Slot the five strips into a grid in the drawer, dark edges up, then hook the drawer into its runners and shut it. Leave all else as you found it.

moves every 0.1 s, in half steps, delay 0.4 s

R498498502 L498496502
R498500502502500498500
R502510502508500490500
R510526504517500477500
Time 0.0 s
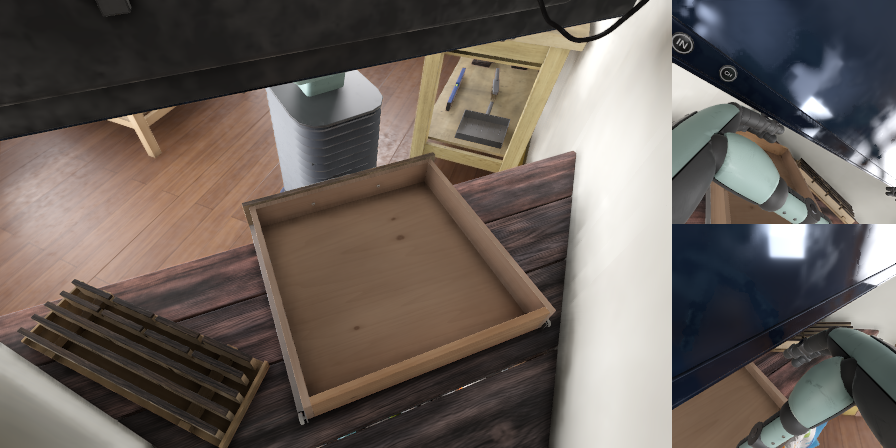C550 R462574397556573461434510425080t513490603i518589604m503590605e383555451 L569575442405501468468499595081t513510603i518411604m503411605e617605544

R518542509529502463500 L498498502
R526556515542506447500
R533564521558512432500
R537564529574520420500
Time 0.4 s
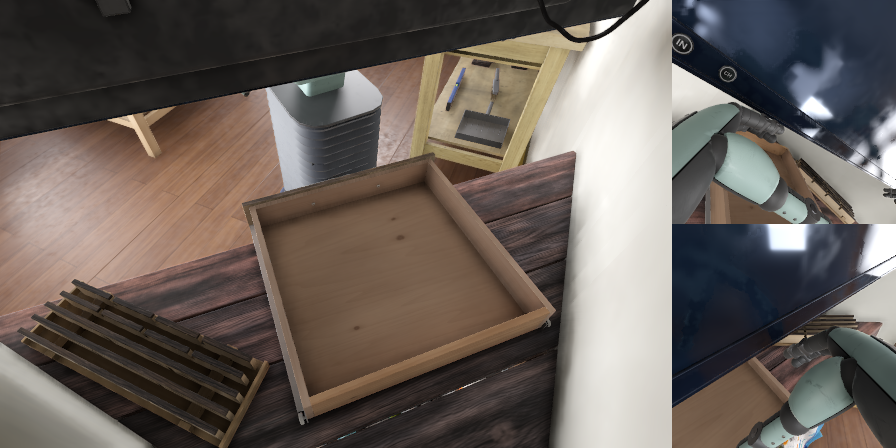C550 R463576397560571464435517426080t513490603i518589604m503590605e382556450 L569575442405501468468499595081t513510603i518411604m503411605e617605544

R539554535591528409500
R535540537609538401500e470600497
R527522529627548398500e470610507
R510506514643556396500e473616521
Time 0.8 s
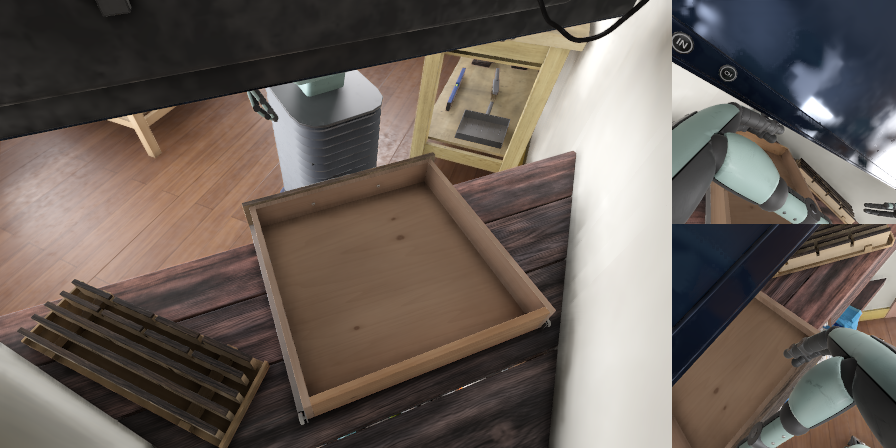C550 R471589401585548481450568447080t513490603i518589604m503590605e378566446 L569575442405501468468499595081t513510603i518411604m503411605e617605544

R490498494657558395500e473620539
R465500475669556397500e478618555
R443514456675552395500e486616566
R422532442675550395500e492610578
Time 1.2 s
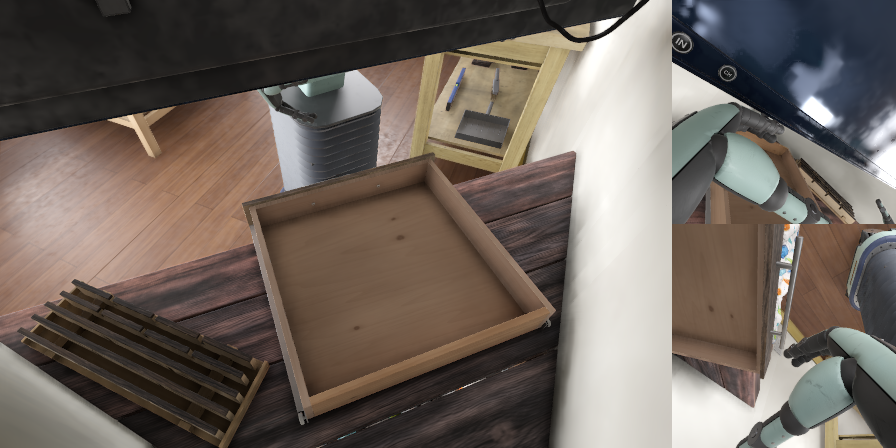C550 R478595407595496468515593533080t513490603i518589604m503590605e372588445 L569575442405501468468499595081t513510603i518411604m503411605e617605544

R408556441669546395500e501600588
R400578449657542393500
R401594463641540396500
R407604479625538404500
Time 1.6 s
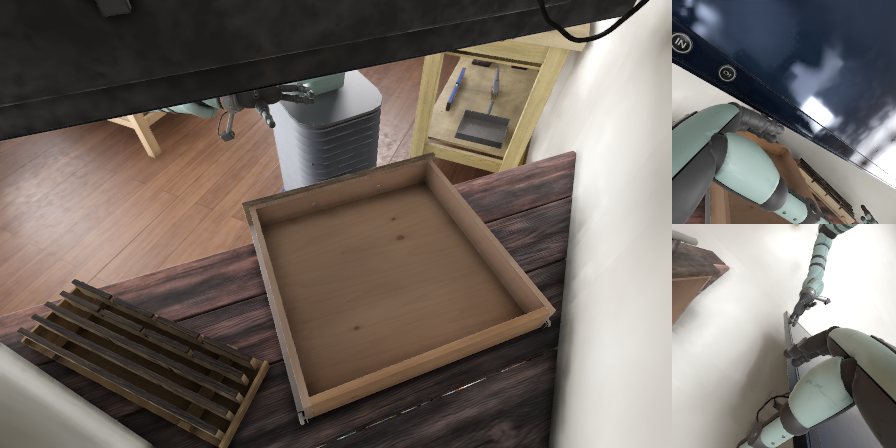C550 R468597398566505425573471562080t513490603i518589604m503590605e367613457 L568575442405501468468499595081t513510603i518411604m503411605e617605544

R422604494608536415500
R436596508590534425500
R450580515570528440500e516524556
R464558515549520459500
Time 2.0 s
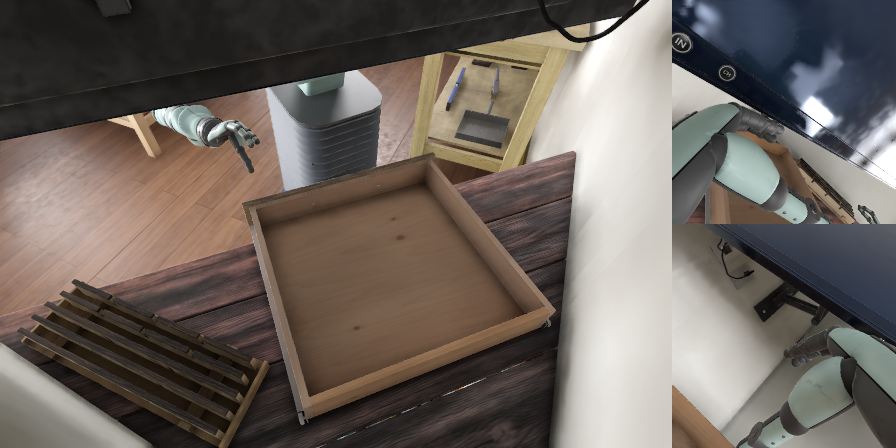C550 R447617388563542435521410462080t513490603i518589604m503590605e368632477 L568575442405501468468499595081t513510603i518411604m503411605e617605544

R478534511529514475500
R492514506514506490500
hold
hold
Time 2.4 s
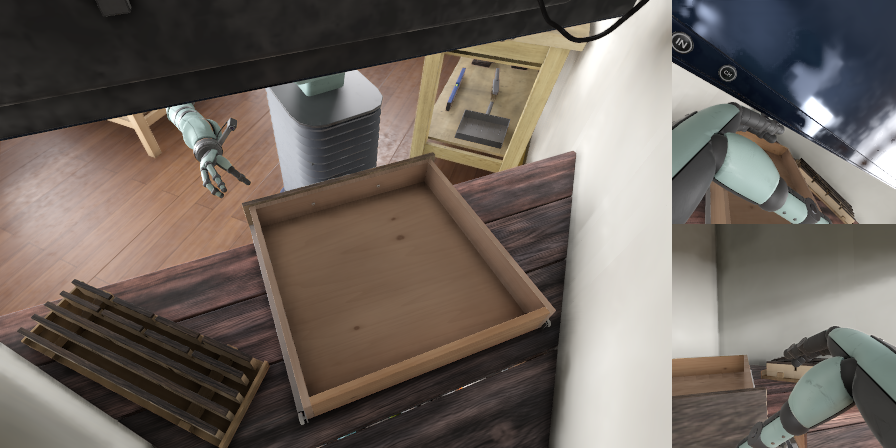C550 R434637390573543447468453418080t513490603i518589604m503590605e371640493 L569575442405501468468499595081t513510603i518411604m503411605e617605544

hold
hold
R498494502
R498492502
hold
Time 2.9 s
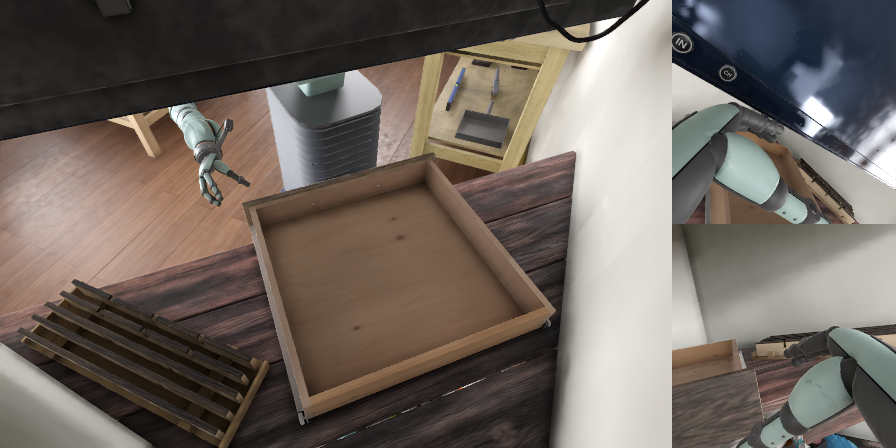C550 R433640390574542448461464415080t513490603i518589604m503590605e372641496 L569575442405501468468499595081t513510603i518411604m503411605e617605544

hold
hold
L498498502500500502500
L492502504504504510500
L484506508513510520500e500510500
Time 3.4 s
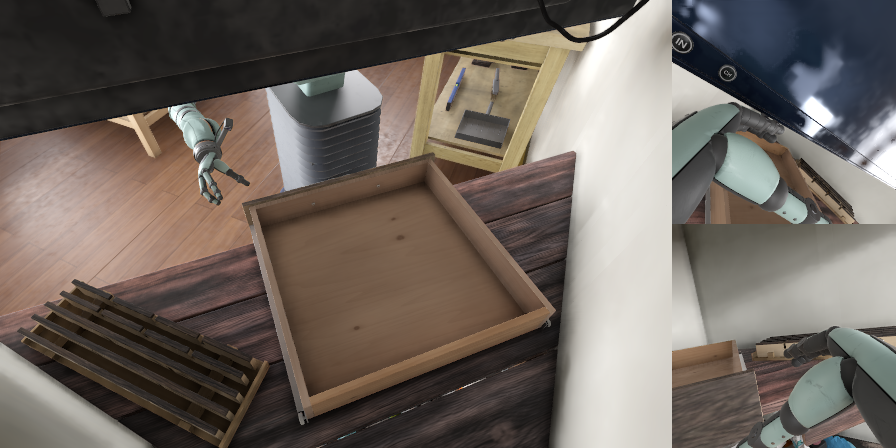C550 R432639391574543448462464415080t513490603i518589604m503590605e372640496 L569575442405501468468499595081t513510603i518411604m503411605e617605544

L476512513519516533500e498512500
L470516517527520547500e496520498
L467516519536526559500e496528498
L467516521542530571500e494532498
L469516521548534581500e492536500
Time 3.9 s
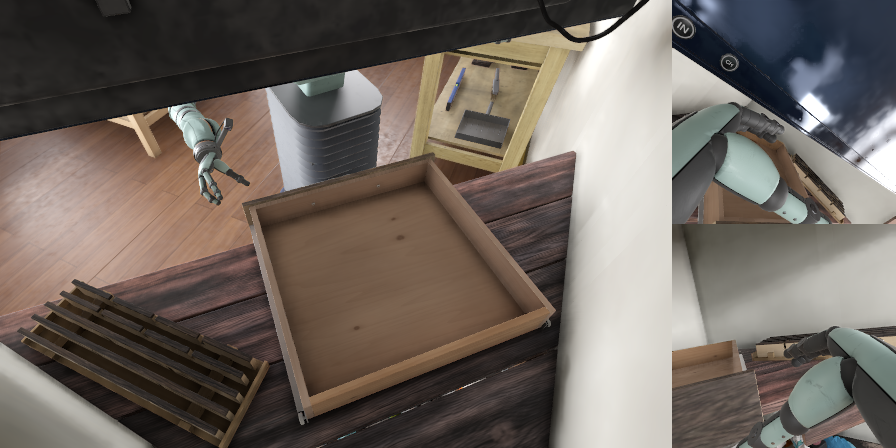C550 R432639391574543448462464415080t513490603i518589604m503590605e372641496 L567576443404495471472492596081t513510603i518411604m503411605e617607544

L473516523555538588500e490540502
L481514519559540596500e488542502
L488516514565542602500e486544504
L496522508567542604500e484546506
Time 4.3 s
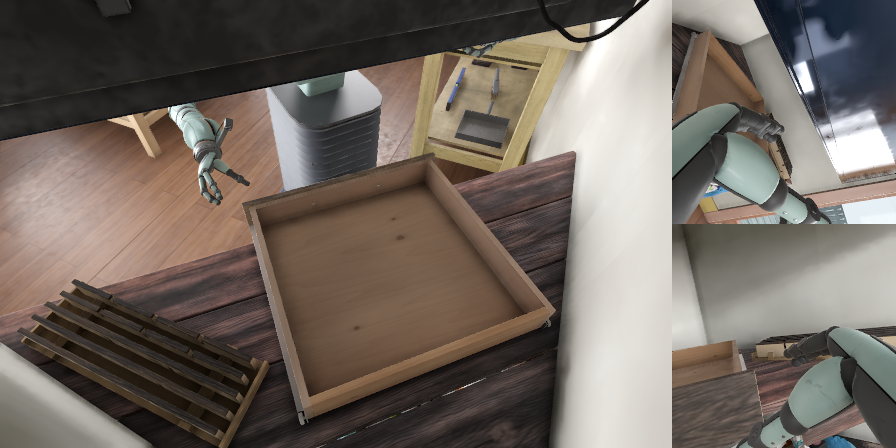C550 R432639390574543448462464415080t513490603i518589604m503590605e372640496 L560579447411459483500461592081t513510603i518411604m503411605e616612544

L502530502569544608500e482546509
L506538496569544610500e480544511
L508548492569544608500e478542513
L504558490567542606500e476540513
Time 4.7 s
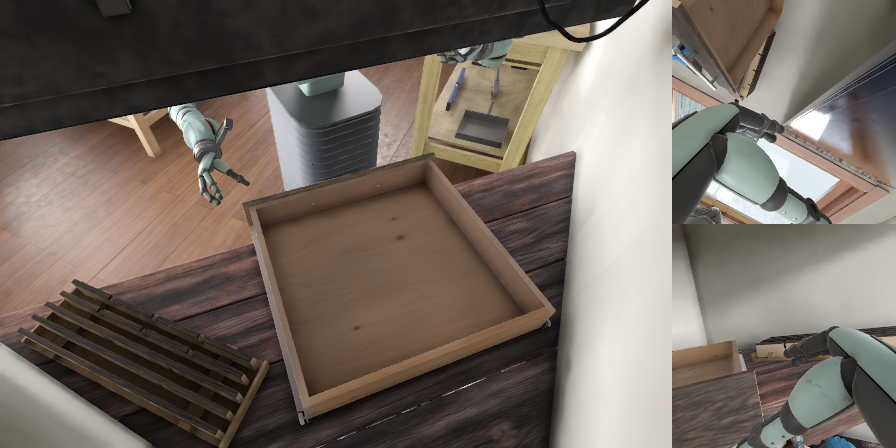C550 R432639390574543448462464415080t513490603i518589604m503590605e372640496 L557582450453416474561448560081t513510603i518411604m503411605e613621546

L498564490563540600500e476536515
L492568492559536594500e478534515
L486568496555532586500e480530515
L482564501548530579500e480526513
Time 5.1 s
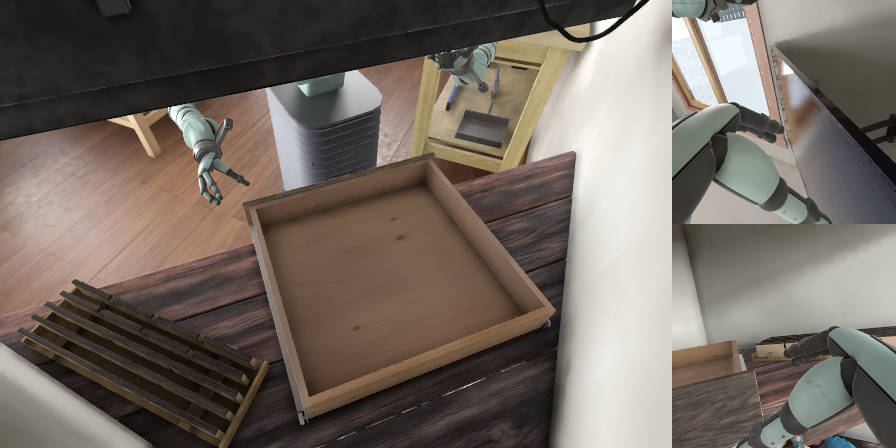C550 R432639390574543448462464415080t513490603i518589604m503590605e372640496 L560591448509425434599499515081t513510603i518411604m503411605e609631548

L480554503542526569500
L478544505534520555500
L480534507525514541500
L486524504519510529500
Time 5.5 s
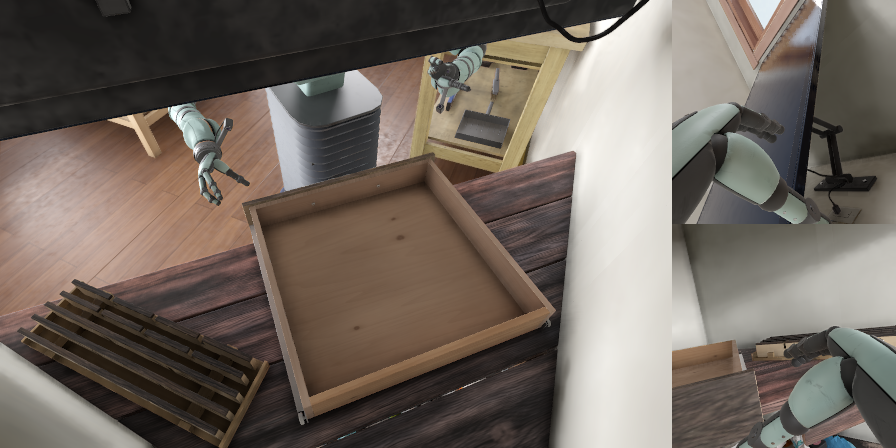C550 R432639391574543448462464415080t513490603i518589604m503590605e372641496 L559608445523477405577564504081t513510603i518411604m503410605e603639551

L492510504510506516500
hold
L500498502
L500498502500500500500
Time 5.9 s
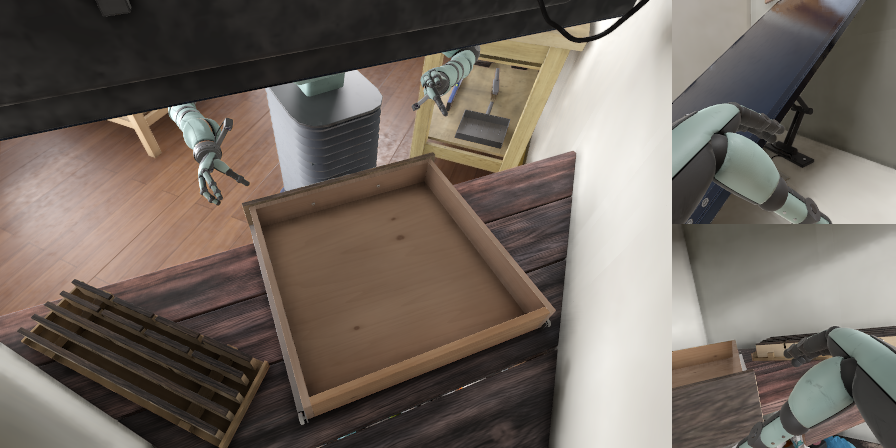C550 R432639391574543448462464415080t513490603i518589604m503590605e372641496 L554620445510511401543589515081t513510603i518411604m503410605e600643554

hold
R500494504 L500494502
R498482504e516510506 L498482502498500500500e502482498
R498466502498500498500e528510509 L498464504e502460498
R500458504e528500507 L500456504e500446500
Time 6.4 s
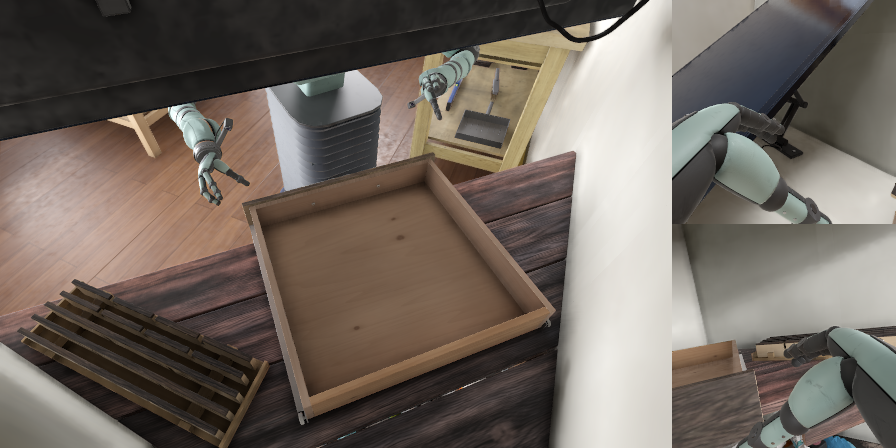C550 R432639390574543448462464415080t513490603i518589604m503590605e372641496 L553622446507517402537591518081t513510603i518411604m503410605e600643554

R500466504e526496503 L500466504e500452502
R500482500502500502500e524502501 L500482500e498470500
Re518510499 L502498498502500500500
R502500500
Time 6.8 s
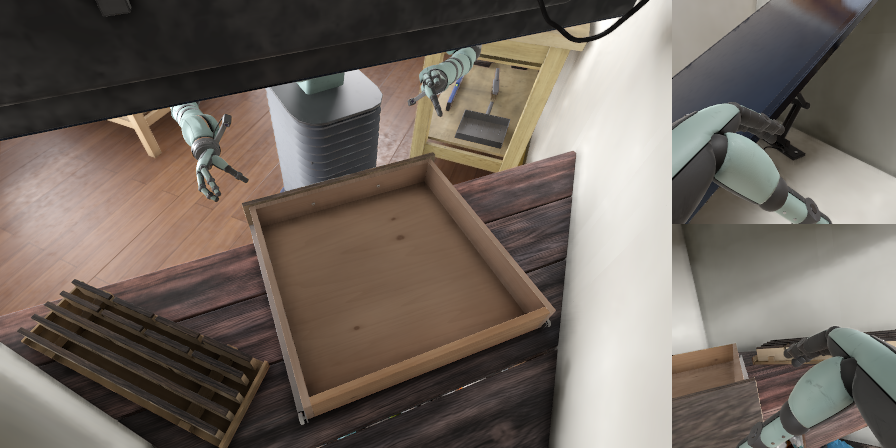C550 R432636390575542448461463415080t513490603i518589604m503590605e375642497 L553618446506516401537591517081t513510603i518411604m503410605e601638554

hold
hold
hold
B501498499
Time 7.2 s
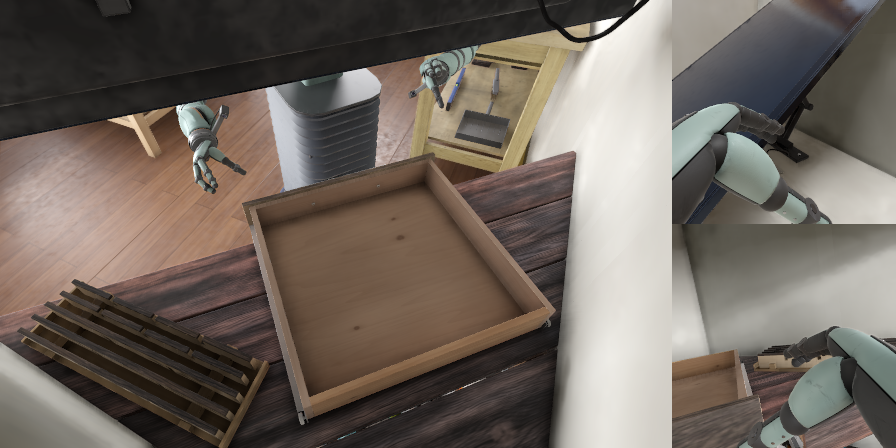C550 R432631391574542448462464415080t513490603i518589604m503590605e380642498 L553614446506516402537591518081t513510603i518411604m503410605e600631554

B506490495
B514478490
B521466485
B525457482
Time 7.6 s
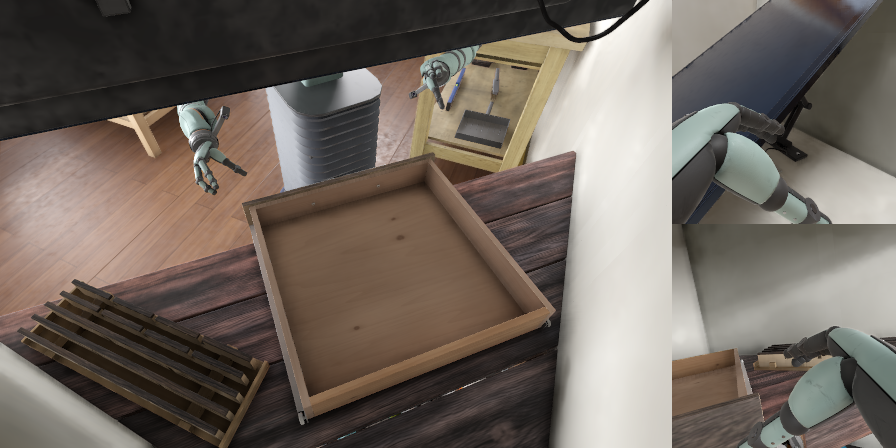C550 R433632391574542448462464415080t513490603i518589604m503590605e380642498 L553614446506517402537591518081t513510603i518411604m503410605e601631554

R492504492 B528451479
B530449478
B529451478
B526456480
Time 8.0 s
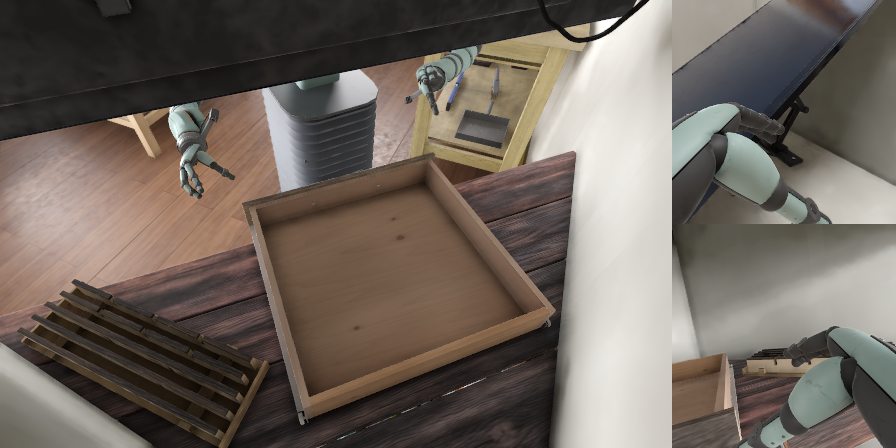C550 R424631384573542446459463417080t513490603i518589604m503590605e374642492 L546614436504516401537591516081t513510603i518411604m503410605e596631541

L502496506 B521463484
B516474489
B509486494
hold
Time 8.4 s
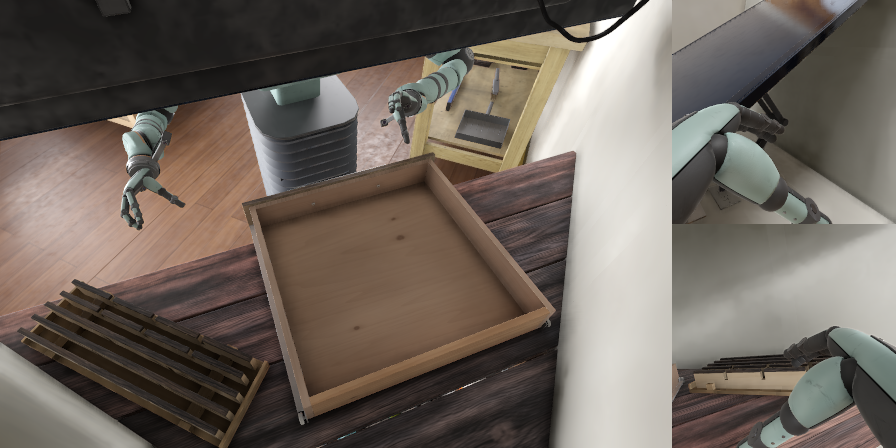C550 R399632365569542442454464419080t513490603i518589604m503590605e357642478 L524614409497517401539591514081t513510603i518411604m503410605e582631513

hold
hold
hold
hold
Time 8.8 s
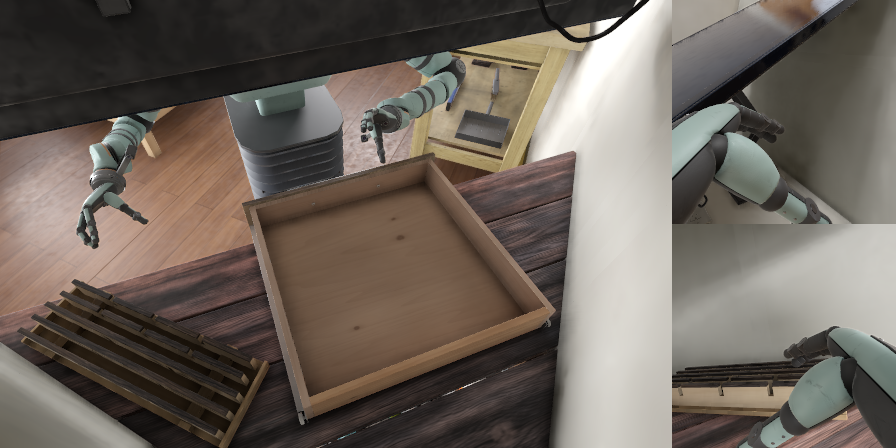C550 R385632356567542439451464421080t513490603i518589604m503590605e348642471 L511614395494517402539591513081t513510603i518411604m503410605e574631497

hold
hold
hold
hold
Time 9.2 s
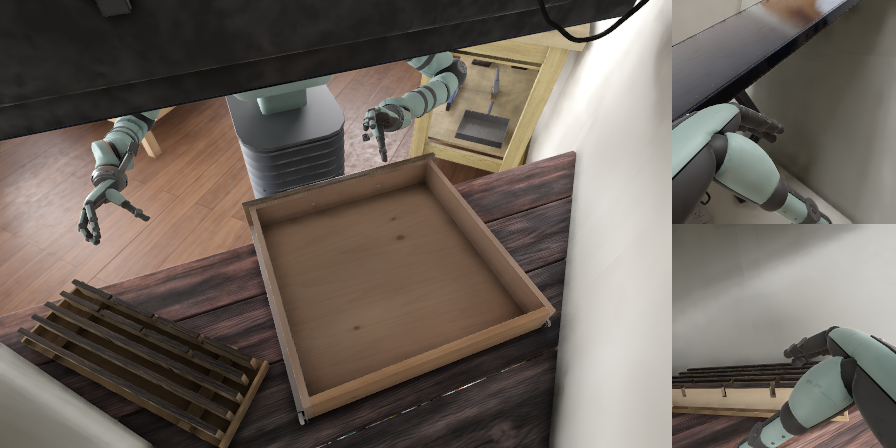C550 R386631358567542439451463421080t513490603i518589604m503590605e348642470 L513614396494516402539591513081t513510603i518411604m503410605e574631497

hold
R502496498502500502500t500505501i500495501m500494500 L500496494502502502500t500495501i500505501m500506500
R506496492504502508500t500511501i500489501m500489500 L502494486504506504500t500489501i500511501m500511500
R514496486508502514500i500488501m500488500 L503490472508512508500i500512501m500512500
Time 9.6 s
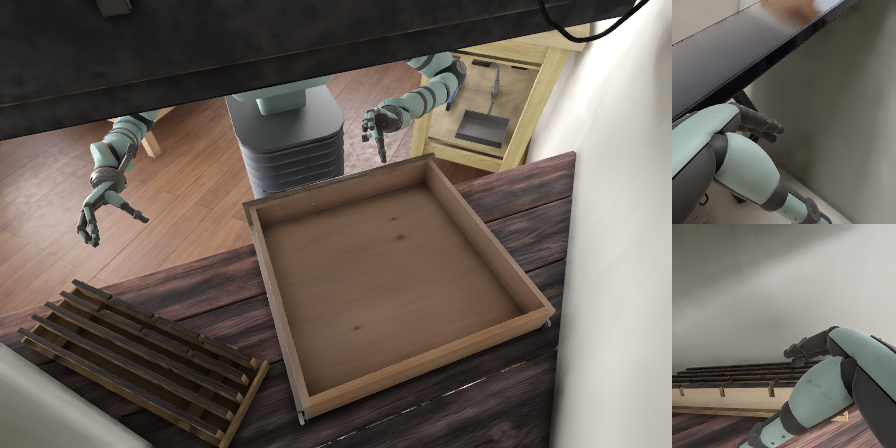C550 R385631357567542439451464421080t513490603i518589604m503590605e347642470 L512614396494517402539591513081t513510603i518411604m503410605e574631497

R519494477513502518500t500513500i500488500m500488500 L505488458514516512500t500487500i500512500m500512500
R523494469517504524500t500512500i500489500m500488500 L508486448518518513500t500489500i500511500m500512500
R525494467519504527500t500512500i500489500m500488500 L510484442518520511500t500488500i500511500m500512500
R525492465519504529500t500513500i500489500m500488500 L510486438520520509500t500495500i500502500m500501500
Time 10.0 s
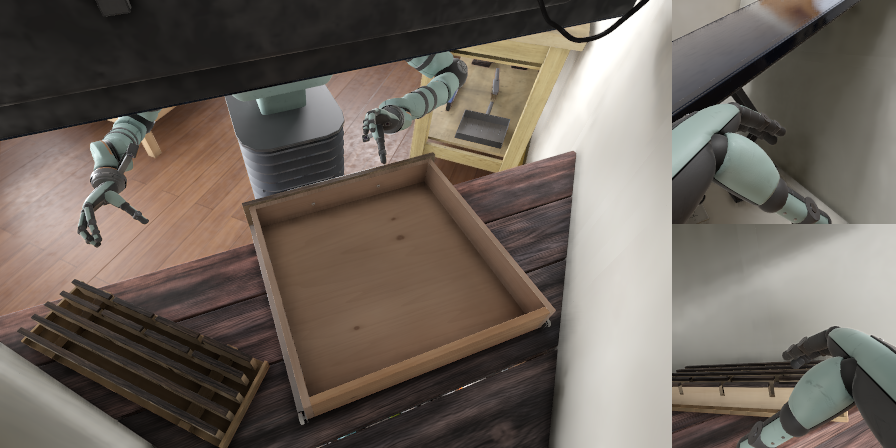C550 R386631356565545439451464421077t513494604i518584605m503585605e348643469 L512614394491518402538592513077t513506604i518416605m503415605e574630495

R525490465519506531500t500512500i500489500m500488500 L512488438520520507500t501481498i500510499m500505499
R527492465519506529500t500510500i500488500m500488500 L514488438520520503500t500497500i500504500m500504500
R529492465519504529500t500510500i500494500m500490500 L516488438520520497500t500498500m500505500
R529492465521504529500t500503500i500494500m500495500 L518492437520520493500t500495499i500505499m500503500e456546447
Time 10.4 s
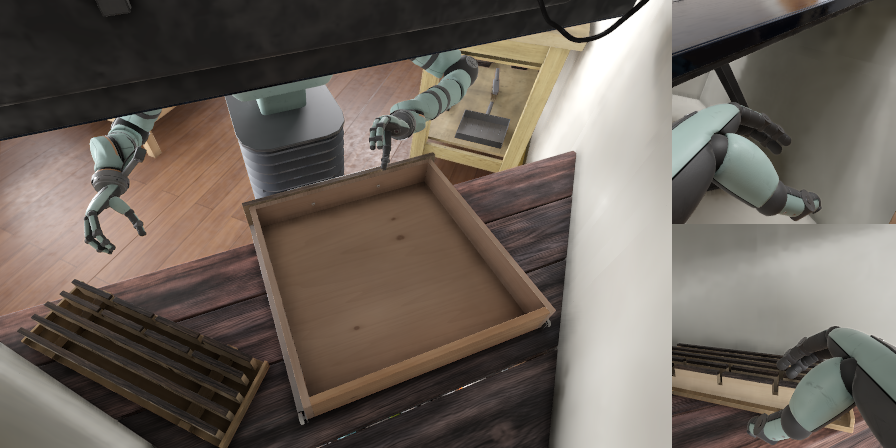C550 R391632350555562444456465417048t513508605i518569606m503570605e347643455 L513612383476528407532593520049t513492605i518431606m504430605e578624485

R527494465521506529500t500504500i500496500m500497500 L522498439520518489500t500502500i500499500e468514439
R527494465519506531500t500502499i500497499 L520498443517518481500i500499500e484480436
R527492465519504531500t501512496i500491497m500495498 L522500447517516475500e492462436
R527492465519504529500t500501500i500499500m500499500 L523502453515514472500
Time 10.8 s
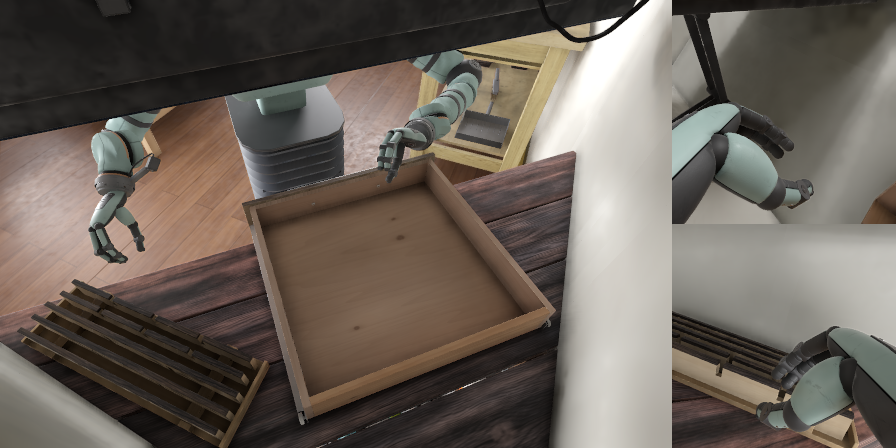C550 R396631342537580453460468414023t513521605i518557606m504556605e348639434 L516610368461541418534590529035t513483604i518437605m504435605e575624474

R527494465519504529500t501508498i500494499m500497499 L523504459511512468500
R529494463519504529500t501512496i499492497m500496498 L521504467507510466500
R529494463519504529500t500498501i500501500m500501500 L521504471507510464500
R529494465519506529500i500506501 L521506473505508464500
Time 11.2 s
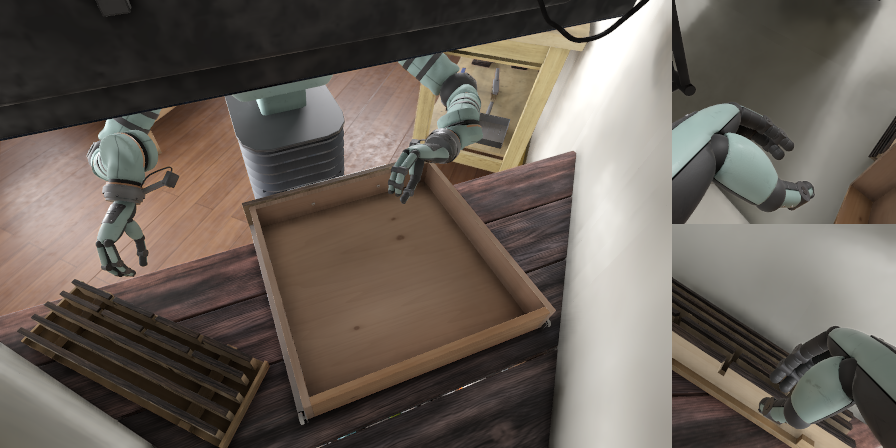C550 R402631334515593465463472411014t513526604i518552605m504553605e356634414 L520611355457557430549580536035t513484604i518437605m504436605e570623460

R529494465519506527500t499491503i501507502 L519508475505508464500
R529496465519504527500m500502501e565464452 L519508475505508464500
R527496467517504528500 L519506475503508464500
R523498473515502524500 L517508477505508466500
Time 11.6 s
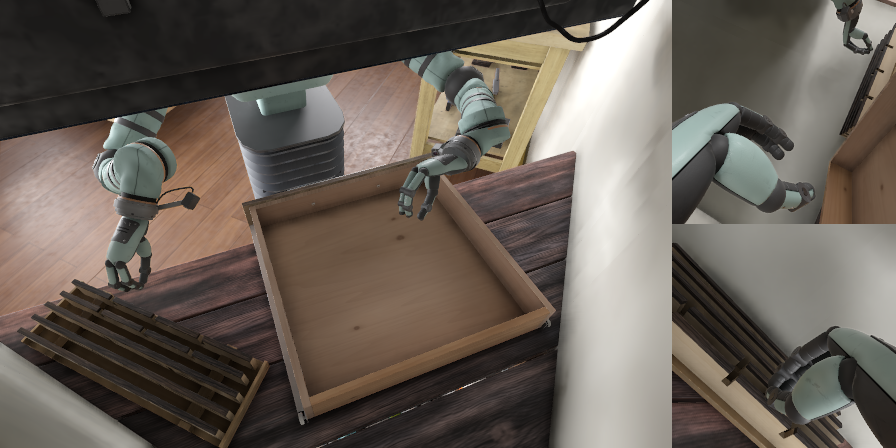C550 R407631325492598479466478409000t514535601i517545603m504549603e369629399 L526614347467572438570562535036t513485604i518437605m504436605e569613450

R517502479511502518500 L517508477505508466500
R512510488506502512500 L515506480503506468500
R506516496502500506500 L514504484503506472500
R502518500 L508500490501504480500
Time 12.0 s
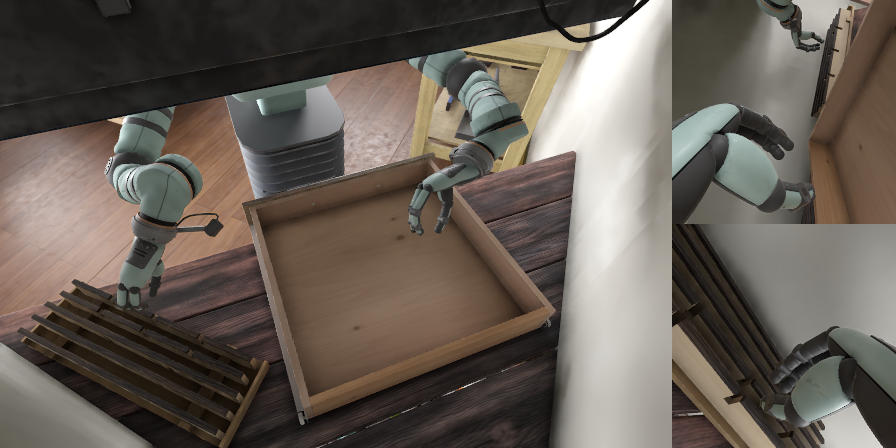C550 R413630317470595495466484407013t513526604i518552605m503552605e384622389 L531616341484580442586539531036t513485604i518437605m504436605e566604442

R500516502500500500500 L504498494502502490500
R500508504 L502498500500500496500
L500498502500500498500
hold
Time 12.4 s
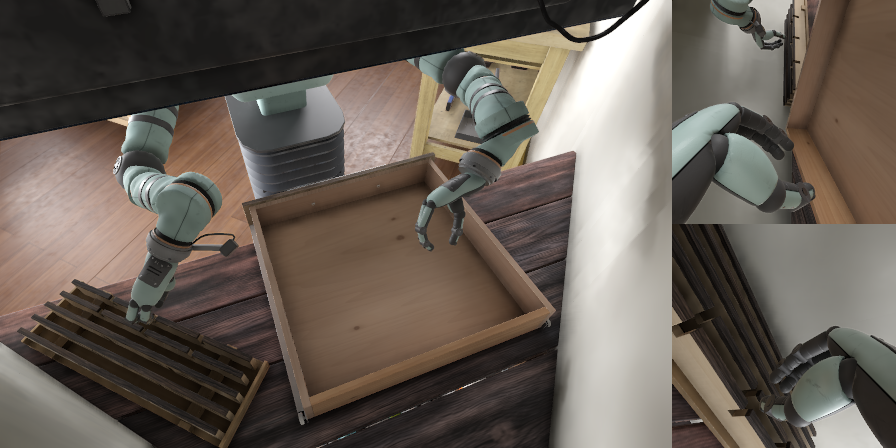C550 R416633314461592501467487407013t513526604i518552605m503553605e390619386 L535619336501584446595517527036t513485604i518437605m504436605e561598435

hold
L498496504
hold
R498500502
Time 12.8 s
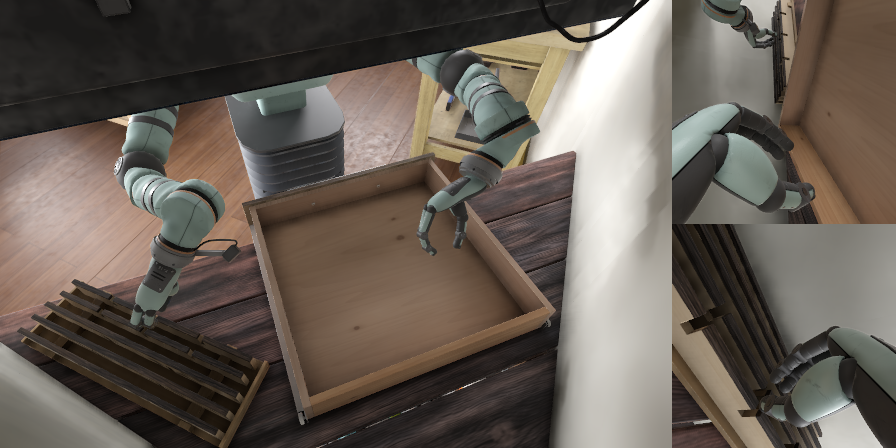C550 R416636314460592501467487407013t513526604i518552605m503553605e390620386 L536619334504584446596512526036t513485604i518437605m504436605e560596434

R498506502
R498514504
R498520504
R500520502
R500518502
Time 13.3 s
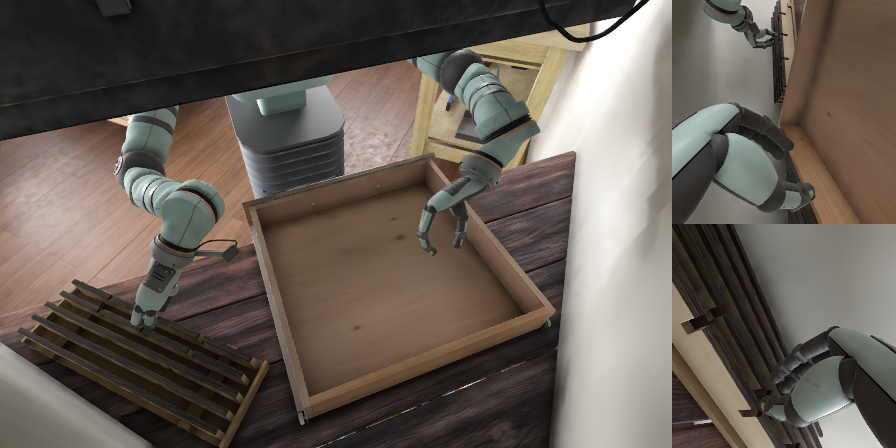C550 R416636314461592501467487407013t513526604i518552605m503553605e390620386 L536619334504584446596512526036t513485604i518437605m504436605e560596434

R500516504
R500512506
R500508504
hold
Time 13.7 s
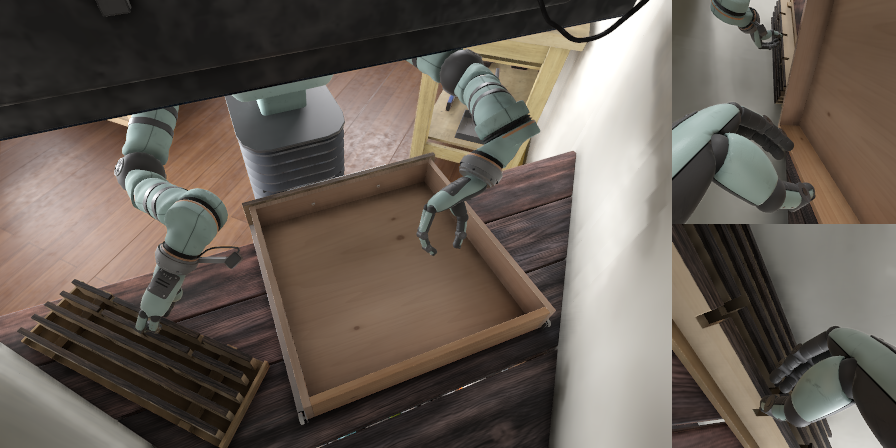C550 R415641314460592501466487407013t513526604i518552605m503553605e389622387 L536619334504584446596512526036t513485604i518437605m504436605e560596434

hold
hold
Rt500505500i500496500m500496500
hold
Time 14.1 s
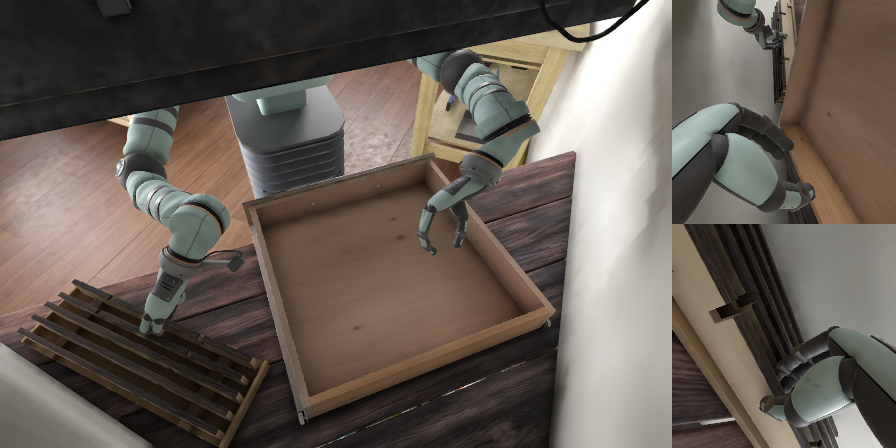C550 R416644314460592501467486407013t513526604i518552605m503552605e389623388 L536619335504584446596512526036t513485604i518437605m504436605e560596434

Rt500505500m500496500
Rt500501500i500496500m500496500
Rt500504499i500499500m501500500
Rt501511496i499494498m501498499
Rt502519493i499491496m501496498
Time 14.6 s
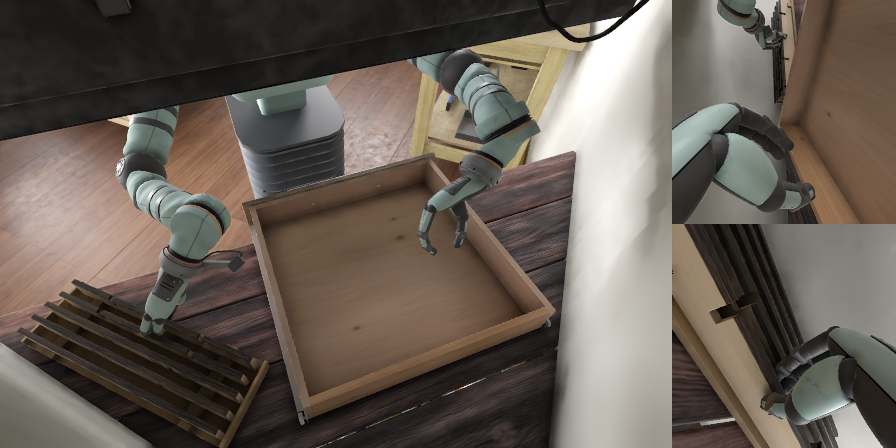C550 R416644314460592501467486407008t513529605i518550605m503550605e389623388 L536619335504584446596512526036t513485604i518437605m504436605e559596433

Rt502520492i499488495m500494497
R500496502m500493497
R500488502i499488495
R498476502t502516494i499490496m501494498e500486492
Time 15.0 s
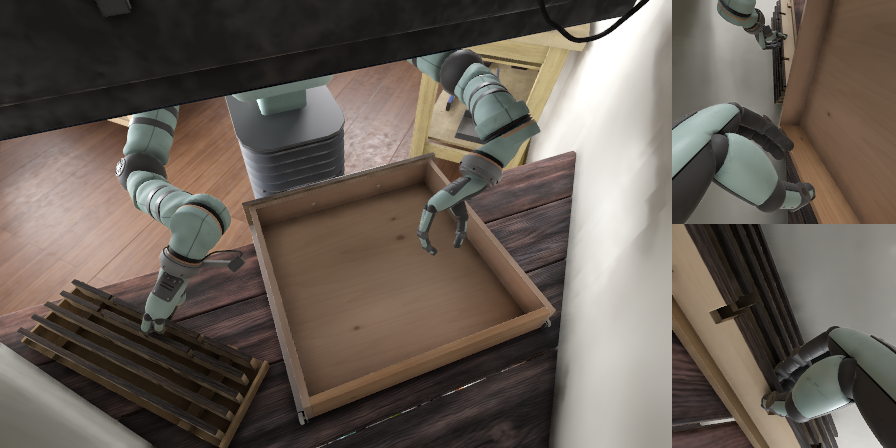C550 R416644314460592501467486407006t513530605i518548605m503549605e389623388 L536619335504584446596512526036t513485604i518437605m504436605e559596433

R498462504t501513495i499492497m501496498
R500452506
R500444504t501514495i499491497m500495498
R500450502t502516494i499490496
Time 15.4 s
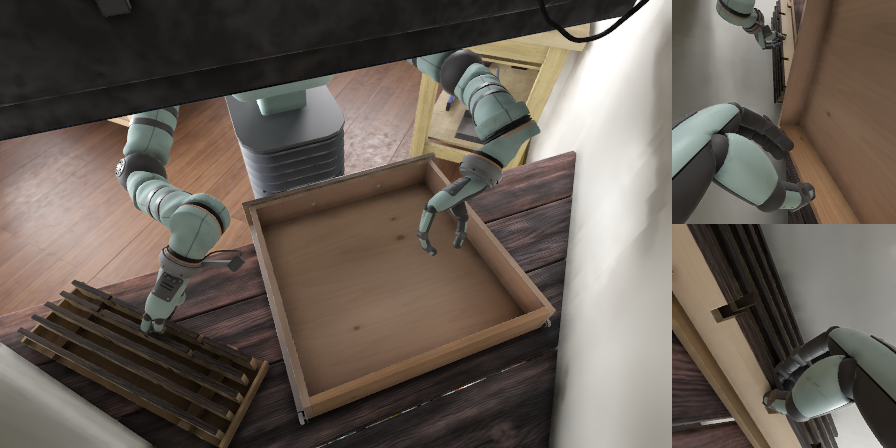C550 R416643314460592501467487407004t513531604i518548605m503548605e389623388 L536619334504584446596512526036t513485604i518437605m504436605e559596433

R500464502t502518493i500488495m500493497
R500478504t502519492
hold
hold
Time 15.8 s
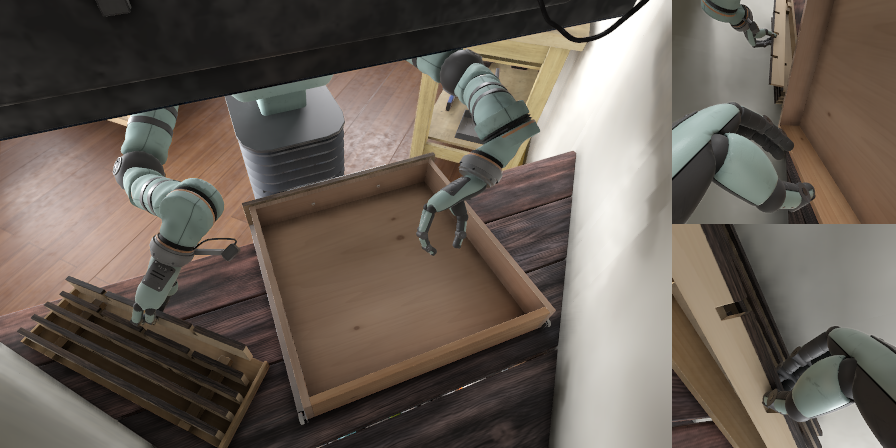C550 R415634314461592501467487407004t513531604i517548605m504549605e390620386 L536619334504584446596512526036t513485604i518437605m504436605e560596434

R500496502
hold
R502494508500500502500
R504492516498498504500
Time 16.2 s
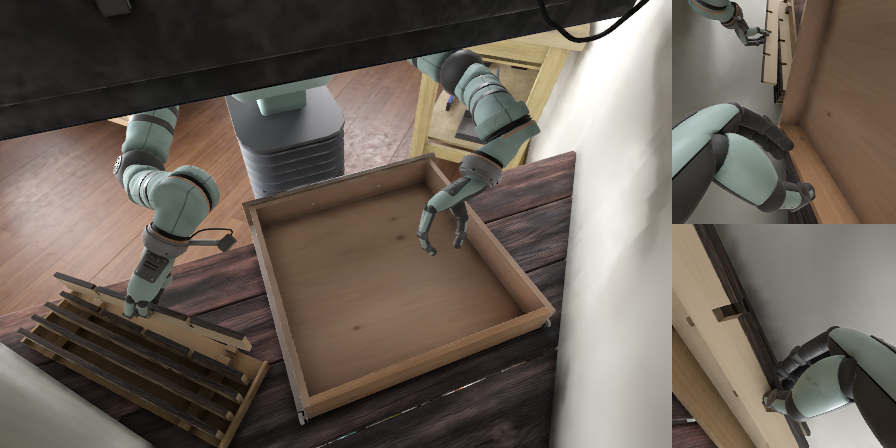C550 R415630314461592501467487407004t513531604i519547605m504548605e391619385 L536619334504584446596512526036t513485604i518437605m504436605e560596434

R513488526496496506500
R521484539494492510500
R533484549492486510500e506522512
R547484549492478510500
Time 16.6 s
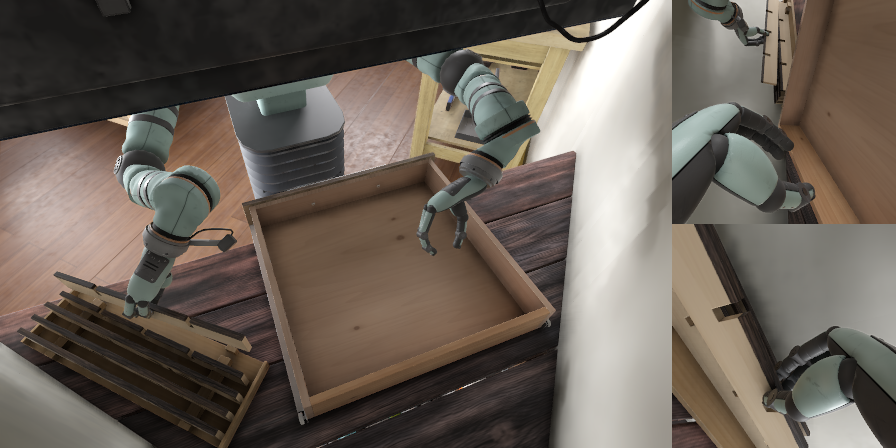C550 R416629314460592501467487407004t513531604i519547605m504548605e392619385 L536619334504584446596512526036t513485604i518437605m504436605e560596434

R555488542496470508500
R557492532498466502500
R557496524500464500500
R557498522500464500500e486480490
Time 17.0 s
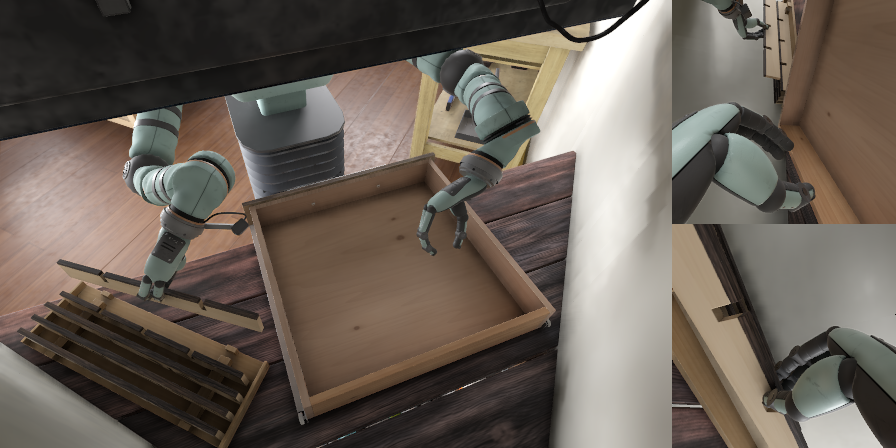C550 R420627321455589494474481405004t513531604i519547605m504548605e393624388 L536619334504584446596512526036t513485604i518437605m504436605e560596434

R557496522500464498500
R557496522500464498500
R557496522500464498500
R557496520500462498500
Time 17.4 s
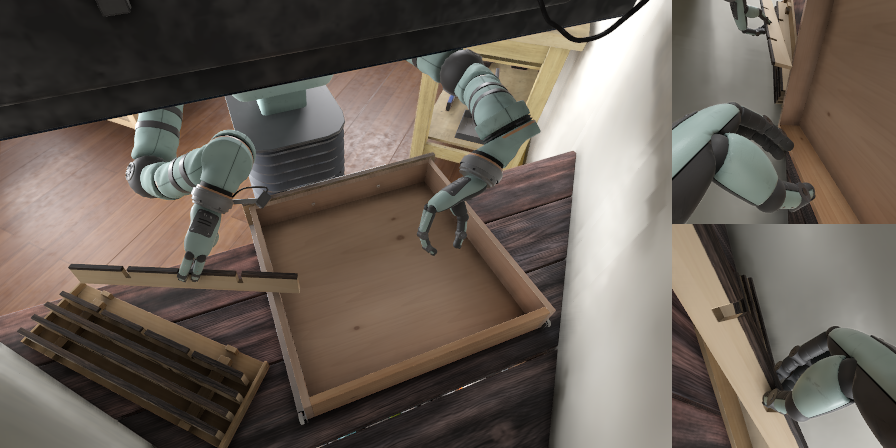C550 R433626328455587480499478403004t513531604i519547605m504548605e392625389 L536619334504584446596512526036t513485604i518437605m504436605e560596434

R559496520500462498500
R557496520498464498500e496480490
R555496520498464498500
R555496520500462500500
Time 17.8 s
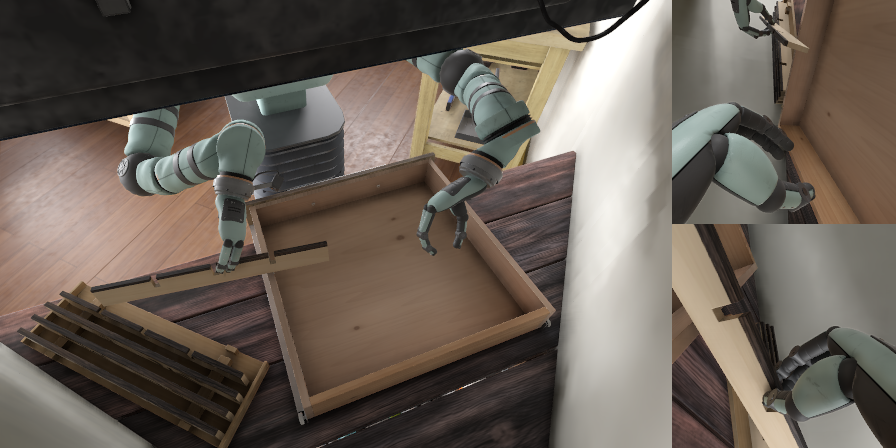C550 R446626332462587469525477406004t513531604i519547605m504548605e390622387 L536619334504584446596512526036t513485604i518437605m504436605e560596434

R557496520500462500500
R557496520500464498500
R557496520500464498500
R557496520500462498500
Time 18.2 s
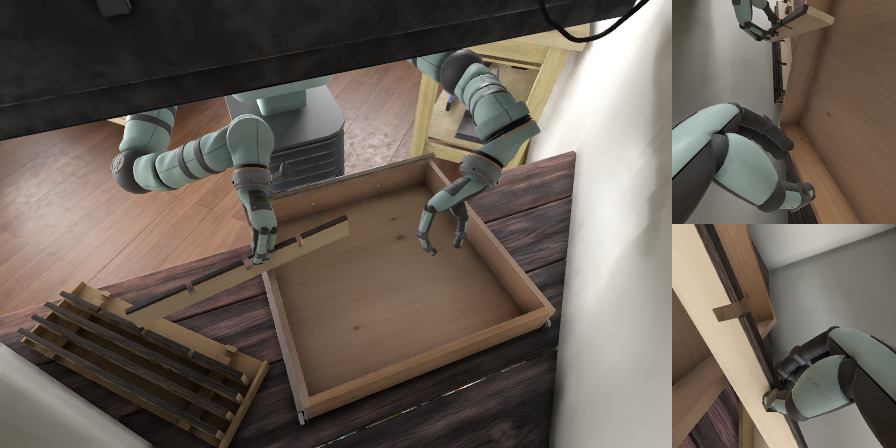C550 R459626336473587459550476417004t513531604i519547605m504548605e390618385 L536619334504584446596512526036t513485604i518437605m504436605e560596433

R555496520500462498500t503519492m500493496
R555496518498462498500
R555496518498462498500
R557496518500464498500
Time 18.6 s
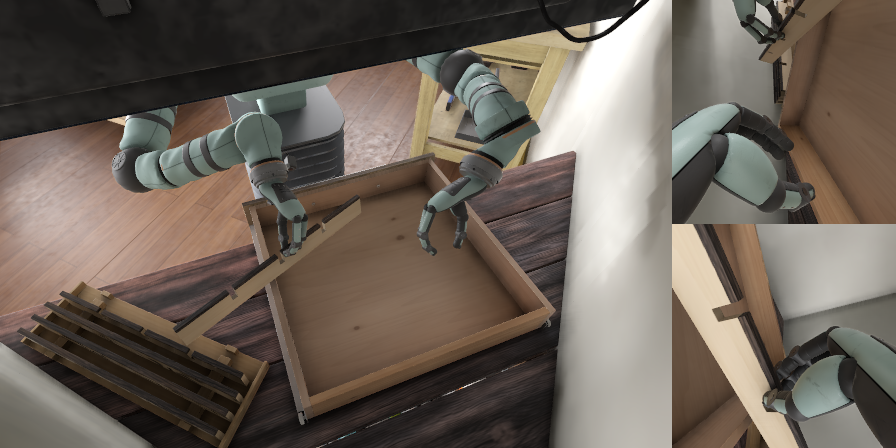C550 R472626340485587453571476434004t513531604i519547605m504548605e392616384 L536619334504584446596512526036t513485604i518437605m504436605e560596434

R557496518500464498500
R555496518500462498500
R555496518500462498500
R557496518498464500500
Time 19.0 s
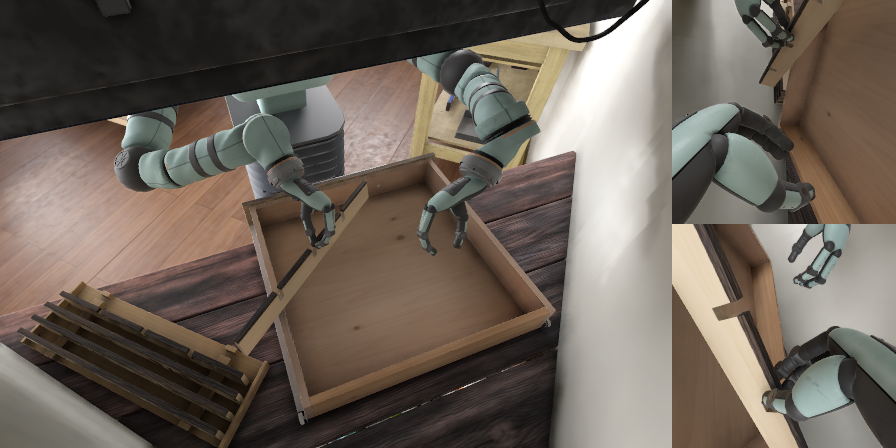C550 R485626344500587450587475457004t514531604i519547605m504548605e394615383 L536619334504584446596512526036t513485604i518437605m504436605e560596434

R557496518498466502500
R555496518500468504500
R552498516500468506500
R552498516500470508500
